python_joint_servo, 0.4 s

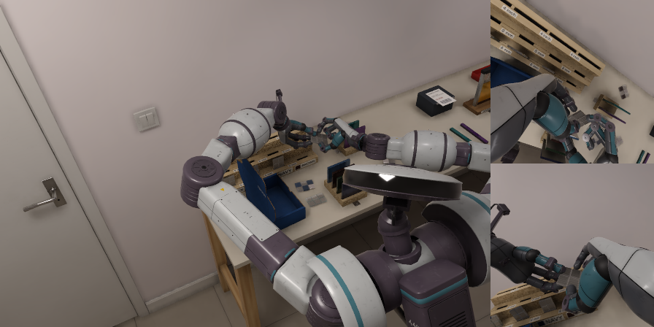R joints 85 64 -66 119 10 -37 124, 798 -182 186, 51 68 -52, 86 -41 30, 25, tips 24 27 133, 25 89 135, 9 56 79. L joints 131 22 -106 82 118 -54 114, 806 -149 205, -23 -86 -46, -43 -33 84, 21, tips 22 -36 153, 30 -77 155, 6 -78 155. Torso joints 419. Base. Camera -408 534 1361, 70 -23 -67, -41 -91 -11
right.servo_j([1.491, 1.110, -1.150, 2.075, 0.174, -0.645, 2.156])
right.gripper.move(0.025)
right.move_thumb(0.024, 0.027, 0.133)
right.move_index(0.025, 0.089, 0.135)
right.move_middle(0.009, 0.056, 0.079)
left.servo_j([2.293, 0.387, -1.851, 1.434, 2.054, -0.948, 1.986])
left.gripper.move(0.021)
left.move_thumb(0.022, -0.036, 0.153)
left.move_index(0.030, -0.077, 0.155)
left.move_middle(0.006, -0.078, 0.155)
torso.move(0.419)
base.move(0.000, 0.000, 0.000)

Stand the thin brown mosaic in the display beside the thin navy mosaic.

right.gripper.move(0.010)
right.move_thumb(0.025, 0.034, 0.131)
right.move_index(0.026, 0.082, 0.133)
left.servo_j([2.291, 0.381, -1.852, 1.435, 2.048, -0.942, 1.994])
left.gripper.move(0.008)
left.move_thumb(0.022, -0.042, 0.153)
left.move_index(0.030, -0.068, 0.155)
left.move_middle(0.006, -0.069, 0.155)
